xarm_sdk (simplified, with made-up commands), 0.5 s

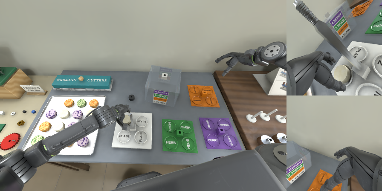R 501 -509 237, 14 45 -88, 95 -30 0, 81, tips 13 -11 103, 20 89 104, 5 90 105, -8 33 56, -18 33 50. L 440 2 56, 0 -1 -100, -82 58 -1, 66, tips 13 -1 105, 20 -80 106, 5 -79 105, -8 -35 52, -18 -33 47. Base. Camera 125 -20 654, 58 -14 -80, -24 -97 0
right.set_servo_cartesian([501.3, -508.7, 237.4, 180.0, -28.1, 72.6])
right.set_gripper_position(850)
right.move_thumb(12.7, -10.6, 103.2)
right.move_index(19.7, 88.9, 104.3)
right.move_middle(5.3, 89.6, 105.3)
right.move_ring(-8.5, 33.5, 55.8)
right.move_little(-17.6, 32.8, 50.1)
left.set_servo_cartesian([440.5, 1.8, 56.3, -179.6, -0.2, -125.1])
left.set_gripper_position(691)
left.move_thumb(12.8, -0.9, 105.4)
left.move_index(19.8, -79.6, 105.8)
left.move_middle(5.2, -78.6, 105.4)
left.move_ring(-8.1, -34.8, 52.2)
left.move_little(-18.0, -33.2, 47.4)
base.move(0.0, 0.0, 0.0)

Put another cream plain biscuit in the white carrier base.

right.set_servo_cartesian([501.4, -508.2, 237.6, 180.0, -28.1, 72.6])
right.move_thumb(12.5, -10.3, 103.3)
right.move_index(19.8, 89.0, 104.3)
right.move_ring(-8.6, 33.8, 55.2)
right.move_little(-17.3, 32.8, 50.1)
left.set_servo_cartesian([487.5, 105.3, 83.8, -180.1, 0.2, -147.5])
left.set_gripper_position(783)
left.move_thumb(12.8, 4.3, 104.3)
left.move_index(19.7, -82.7, 105.6)
left.move_middle(5.2, -82.4, 105.2)
left.move_ring(-8.1, -34.8, 54.3)
left.move_little(-18.0, -33.2, 48.6)
